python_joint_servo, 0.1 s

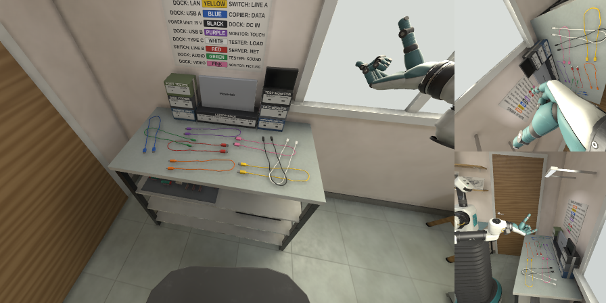R joints -3 99 116 25 -6 -114, 557 -355 1358, 81 37 46, 46 8 -88, 72, tips 15 -12 123, 15 105 124, 6 44 74, -10 40 66, -21 39 60. Torso joints 397. Base. Head 1 46. Camera 77 -4 1500, 68 2 -73, 2 -100 0
arm.servo_j([-0.057, 1.734, 2.028, 0.433, -0.104, -1.982])
arm.gripper.move(0.072)
arm.move_thumb(0.015, -0.012, 0.123)
arm.move_index(0.015, 0.105, 0.124)
arm.move_middle(0.006, 0.044, 0.074)
arm.move_ring(-0.010, 0.040, 0.066)
arm.move_little(-0.021, 0.039, 0.060)
torso.move(0.397)
base.move(0.000, 0.000, 0.000)
head.move(0.022, 0.805)

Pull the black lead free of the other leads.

arm.servo_j([-0.099, 1.568, 2.094, 0.711, -0.350, -1.829])
arm.move_index(0.016, 0.106, 0.124)
arm.move_middle(0.006, 0.043, 0.075)
head.move(0.022, 0.803)
